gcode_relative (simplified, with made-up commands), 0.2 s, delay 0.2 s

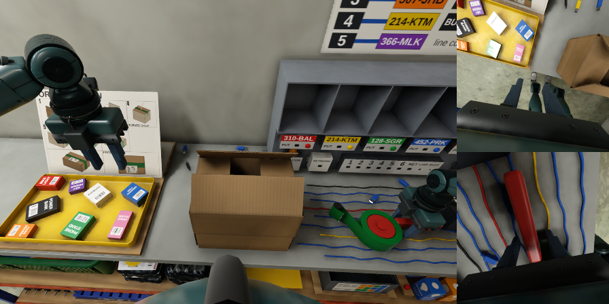R 447 -525 19, -1 0 -100, -100 6 1, 52. L 429 244 316, 0 -1 -100, -1 -100 1, 40. Base. Head 0 44. Camera 111 0 654, 72 0 -70, 0 -100 0

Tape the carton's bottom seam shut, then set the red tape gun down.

T1 G91 G1 X0.0 Y0.0 Z0.0 A0.0 B0.0 C0.0 S2.4
